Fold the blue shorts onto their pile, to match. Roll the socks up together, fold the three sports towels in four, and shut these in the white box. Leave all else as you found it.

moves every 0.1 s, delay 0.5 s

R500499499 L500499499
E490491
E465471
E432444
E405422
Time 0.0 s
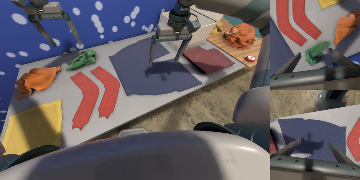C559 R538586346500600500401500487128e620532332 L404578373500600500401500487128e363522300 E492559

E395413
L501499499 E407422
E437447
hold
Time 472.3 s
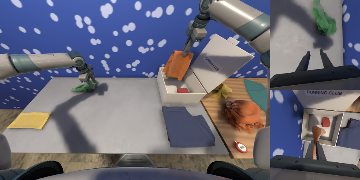C549 R584579400501599517499517401010e626536318 L416636382500599517501483599044e361547308 E500549

hold
hold
hold
hold
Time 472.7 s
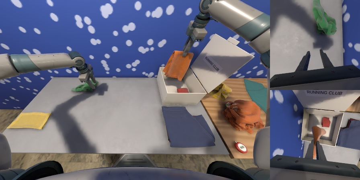C549 R584579400501599517499517401010e626536318 L416636382500599517501483599044e361547308 E500549

hold
hold
hold
hold
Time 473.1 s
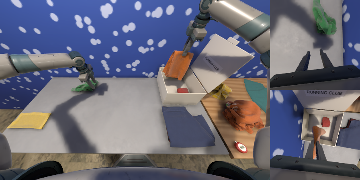C549 R584579400501599517499517401010e626536318 L416636382500599517501483599044e361547308 E500549

hold
hold
hold
hold
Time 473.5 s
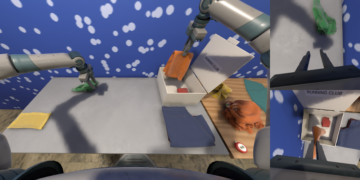C549 R584579400501599517499517401010e626536318 L416636382500599517501483599044e361547308 E500549

hold
hold
hold
hold
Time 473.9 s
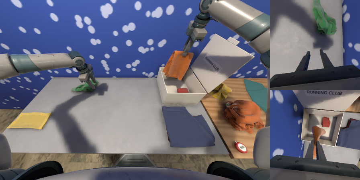C549 R584579400501599517499517401010e626536318 L416636382500599517501483599044e361547308 E500549

hold
hold
R501504505501500500500
R501509511502500500500
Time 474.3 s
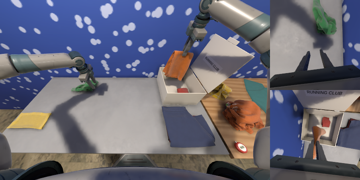C549 R584579400501599517499517401010e626536318 L416636382500599517501483599044e361547308 E500549

R502514518504500500500
R502516522505499500500
R502518525506499500500
R502519527506499500500
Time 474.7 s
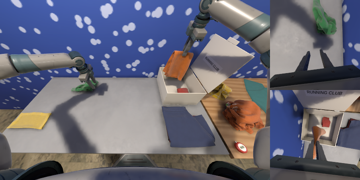C549 R584579400500598517499517402010e626537318 L416636382500599517501483598044e361547309 E500549

R503520528506500500500
R503522529506500500500
R503522530507500500500
R503523529507500500500
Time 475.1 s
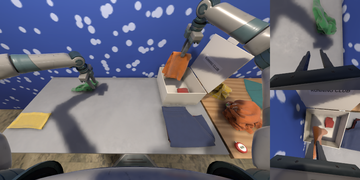C549 R585585408500598522499522402010e624540320 L416636382500599517501483599044e361547308 E500549

R503523527506500500500
R502524525506500500500e487512510
R501524523506500500500
R501524519505500499500
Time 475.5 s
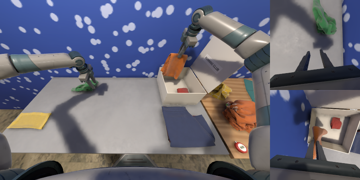C549 R586594420500596529499529404010e620545323 L416636382500599517501483598044e361547308 E500549

R501525516505499500500
R500525514504500500500
R500526512504500500500
R500527511503500500500
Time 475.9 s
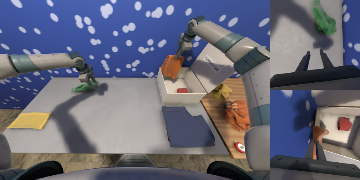C549 R587605430500594535499535406010e617551326 L416637382500599517501483598044e361548308 E500549

R500525509503500500500
R500523505503500500500
R500519499502500500500
R500516492500500500500
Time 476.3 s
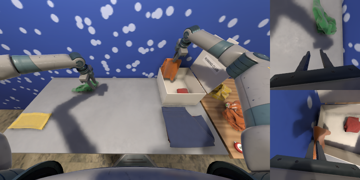C549 R586613435500592539500539408010e614556327 L416638382500599517501483598044e361548308 E500549

R500513484498500500500
R499512479497500500500
R499512475497500500500e512504493
R499513473497500500500e514503491
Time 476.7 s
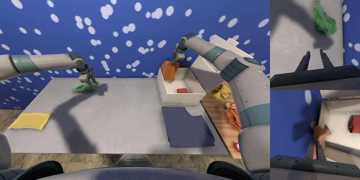C549 R586622437500591542500542409010e613562328 L416638382500599517501483599044e361548308 E500549

R499514473497500500500
R499515473496500501500
R499517472496500501500
R499519470496500500500
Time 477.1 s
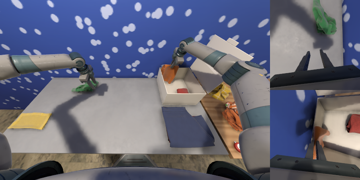C549 R586627431500592539500539408010e617563325 L416637382500599517501483598044e361547308 E500549

R499519470496500500500
R499519471496500500500
R499519472496500500500
R499518473496500500500
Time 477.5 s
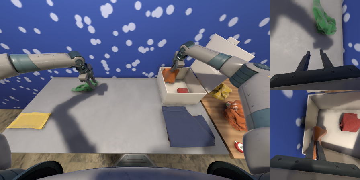C549 R586633421500594535499535406010e623564321 L416636382500599517501483599044e361547308 E500549

R499519474496499500500
R499519475496500500500
R499519476496500500500
R499519476496500500500
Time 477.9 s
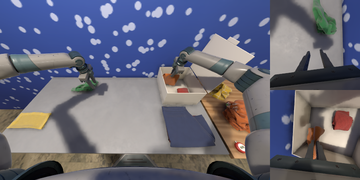C549 R585639412500595531499531405010e628567317 L416636382500599517501483599044e361547308 E500549

R500519475496500500500e505505494
R500517476496500501500
R500516476496500501500
R500515476496500500500
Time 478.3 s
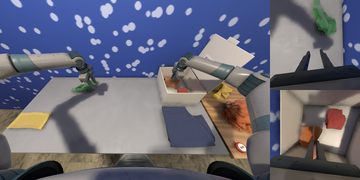C549 R585646403500596527500527404010e631570314 L416636382500599517501483599044e361547309 E500549

R500514474496500500500
R500512474496500500500
R500511473496500500500
R500511473496500500500
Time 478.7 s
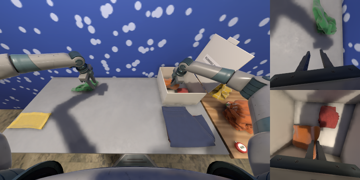C549 R585653395500597523499523403010e633572311 L416636382500599517501483599044e361547309 E500549

R500510476496500500500
R500507480496499500500
R500504488
R500501494
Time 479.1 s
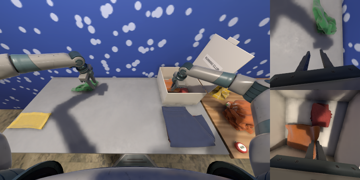C549 R585659385500598518500518402010e636574308 L416636382500599517501483599044e361547309 E500549

hold
hold
hold
hold
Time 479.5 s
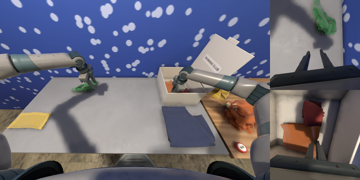C549 R585661379500599514500514401010e638575305 L416636382500599517501483599044e361547309 E500549

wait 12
R500493506
R501486514
R501478523
R502474527
R502471530e485487518
R503470530e484485519
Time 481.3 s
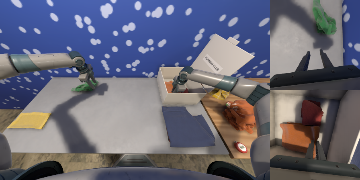C549 R585661379500599514500514401010e638575306 L416636382500599517501483598044e361547309 E500549

R503469529501501500500
R503468526
R503468521
R503468517500500500500
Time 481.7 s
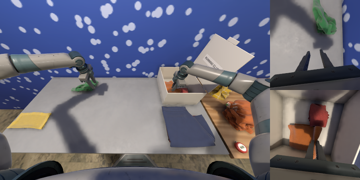C549 R585653388500599513500513401010e634572310 L416636382500599517501483599044e361547309 E500549

R503469513499500499500
R504468512498500499500
R504468512
R503468513498500500500
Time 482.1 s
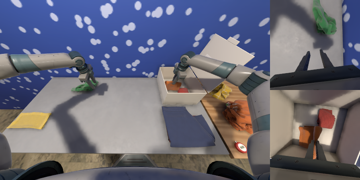C549 R587640399500599514499514401010e630566315 L416636382500599517501483599044e361547308 E500549

R503469513
R504469513498500500500
R504469512
R503470511499501500500e483483513
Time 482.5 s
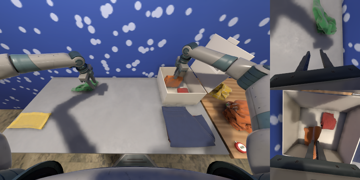C549 R588631404500599512500512401010e626561319 L416636382500599517501483598044e361547308 E500549

R502478508499508500500e486486510
R502486503499515501500
R501494500499520501500
R501496499500522502500
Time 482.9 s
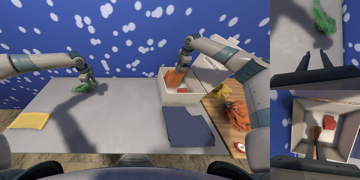C549 R589620409500600510499510400010e621556323 L416636382500599517501483599044e361547308 E500549

R501496500500523502500
R501496499500523502500
R500496499500523502500
R500496499500523501500
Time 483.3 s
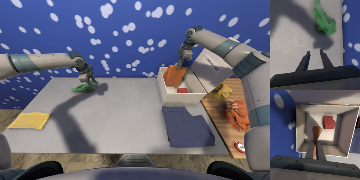C549 R590614411501600508481508402010e619553325 L416636382500599517501483598044e361547308 E500549

R501495499499523501500
R501495499499523502500
R501495500500522502500e493497504
R500496499500522502500e495498503
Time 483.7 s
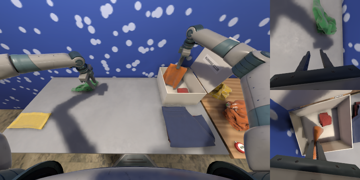C549 R590613411500600508457507410010e618553325 L416636382500599517501483599044e361547308 E500549

R500496499500522501500e494496503
R500496499500523502500
R500496500500523502500
R500495500500523502500
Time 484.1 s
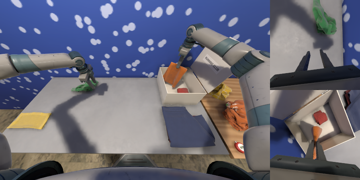C549 R590612412501600507431506428010e617552326 L416636382500599517501483599044e361547308 E500549

R500496499499522501500
R501496499499522501500
R501496499500523501500
R501495499500523502500
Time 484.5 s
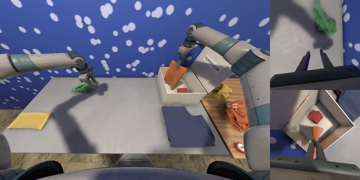C549 R590611412500600507415504447010e617551326 L416636382500599517501483599044e361547308 E500549

R500496499500523502500
R500496499500522502495
R499497500500522502500
R499498501501523502500
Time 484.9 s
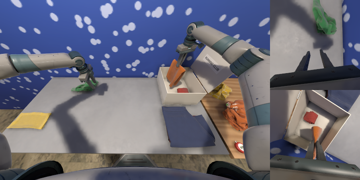C549 R590610412501600506404502473010e615551327 L416636382500599517501483599044e361547308 E500549

R499499501501523503500e497498501
R499499501502523503500
R499498501502522503500
R499498501502522503500
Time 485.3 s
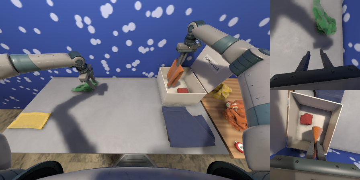C549 R590609412500600506400500501009e615551327 L416636382500599517501483598044e361547308 E500549

R499499502501523503500
R498499502501523503500
R498499502502523503500
R498499502502523502500
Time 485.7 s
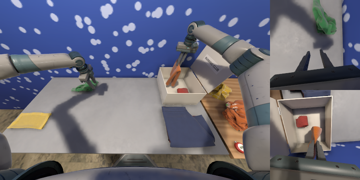C549 R590609413499600507404496529009e616551326 L416637382500599517501483599044e361547308 E500549

R499498502502523503500
R499498502502522503500
R499498502502522503500
R499499501501523503500
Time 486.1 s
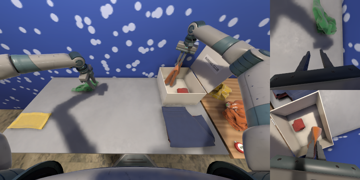C549 R589609414498600509417493555009e616552326 L416637382500599517501483599044e361547308 E500549

R499499501501523503500
R499499502501523502500e496500503
R499499502502522502500
R499498502502522502500
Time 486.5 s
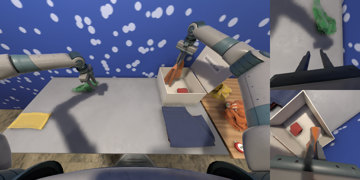C549 R589609416497599512435489576008e616553326 L416637382500599517501483598044e361547308 E500549

R499498502502523503500
R499499502502523503500
R499499502502523503500
R499499501501521503500
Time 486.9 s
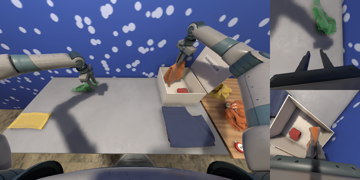C549 R589609417498599514460486590008e616553326 L416637382500599517501483599044e361547308 E500549

R499499500501515502500
hold
R500499499
hold
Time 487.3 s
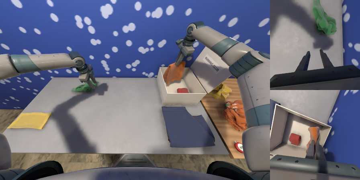C549 R588609418499599517487483598008e616554326 L416637382500599517501483599044e361547308 E500549

hold
hold
hold
hold
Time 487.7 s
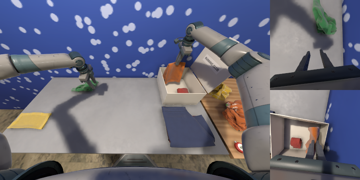C549 R588609418500598518500482598008e616554326 L416637382500599517501483599044e361547308 E500549

hold
hold
hold
hold
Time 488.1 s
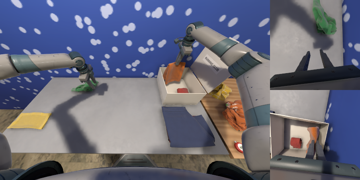C549 R588609419500598518500482598008e616554326 L416637382500599517501483599044e361547308 E500549

hold
hold
hold
hold
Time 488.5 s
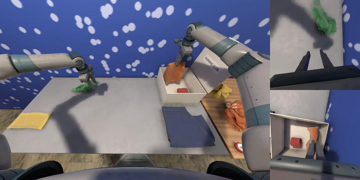C549 R588609419500598518500482598008e616554326 L416637382500599517501483599044e361547308 E500549

hold
hold
hold
hold
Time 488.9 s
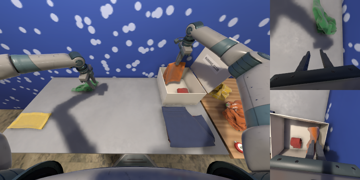C549 R588609419500598518500482598008e616554326 L416637382500599517501483599044e361547308 E500549

hold
hold
R499500507503501500500e495498503
R499501515507501500500
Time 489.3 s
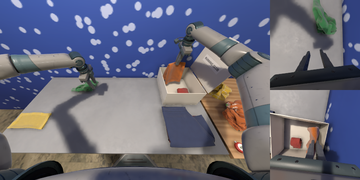C549 R588609419500598518500482598008e616554326 L416637382500599517501483599044e361547308 E500549

R498502525511500500500
R498503530513500500500
R498504532514500500500
R498505530514500500500
R498506524512500500500
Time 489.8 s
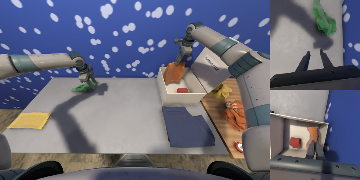C549 R588609421500598520501480598008e616553327 L416636382500599517501483599044e361547308 E500549

R498507516509500500500
R499509505
R499510495
R500513485
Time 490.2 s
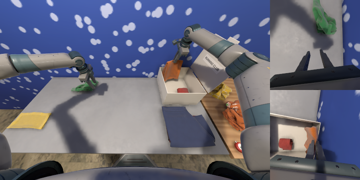C549 R587611432500594535500465594008e614556327 L416636382500599517501483598044e361547308 E500549

R500515478
R500517474e519510486
R500518473e518508487
R499520473
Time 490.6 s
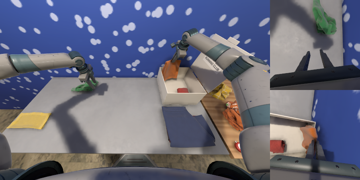C549 R586615436500591542500458591008e615559327 L416636382500599517501483599044e361547308 E500549

R499522472
R499523472498500500500
R499524471497500500500
R499525471496500500500
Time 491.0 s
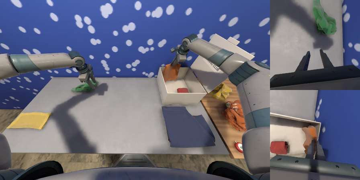C549 R586622427500591542500458591008e622563322 L416636382500599517501483599044e361547308 E500549

R499525471496500500500
R499526471496500501500
R498526472496500501500e507509492
R499527472496500500500
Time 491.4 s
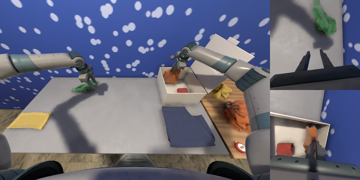C549 R586630418500591541500459591008e628567316 L416636382500599517501483599044e361547308 E500549

R499527473496500500500
R499527474496500500500
R499526474495500500500
R499523474495500500500
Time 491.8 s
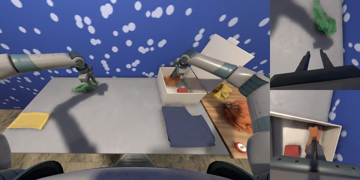C549 R585639408500593536501464593008e632571312 L416636382500599517501483599044e361547309 E500549

R499520474495499500500
R499517475495500500500
R499515474494500500500
R500513474494500500500e503502496
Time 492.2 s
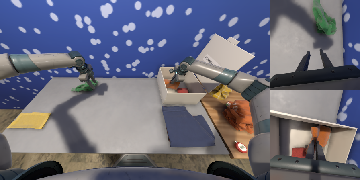C549 R585649399500595532501468595008e635574309 L416636382500599517501483599044e361547309 E500549

R500511474494500500500e503501496
R500509477495500500500e502501497
R499507481495500500500
R499504488
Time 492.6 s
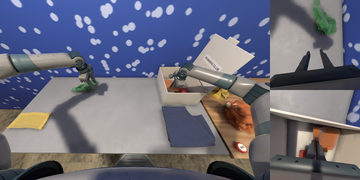C549 R585657389500597525500475597008e636577306 L416636382500599517501483599044e361547309 E500549

hold
hold
hold
hold
